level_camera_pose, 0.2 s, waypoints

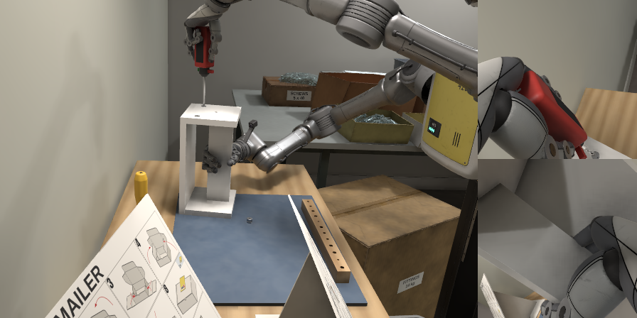R -27 433 1132, 8 0 -100, -100 -3 -8, 20, tips 15 25 131, 23 67 131, 7 55 130, -11 64 130. L -85 160 1227, 4 100 7, 76 2 -65, 35, tips 14 -25 133, 25 -78 135, 5 -76 135, -11 -46 60. Base. Camera 590, 2 35 94, 100 -6 0
R493608533508500400400497492020t500500500i500500500m500500500r500500500 L479540557504600507576502435035t500500500i500500500m500500500r500500500 B500500500

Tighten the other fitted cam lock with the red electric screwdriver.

R493608533509502400400497491005t497542484i500486497m499492497r500497500 L479544557504600506573501432021t506454479i498528491m501524490
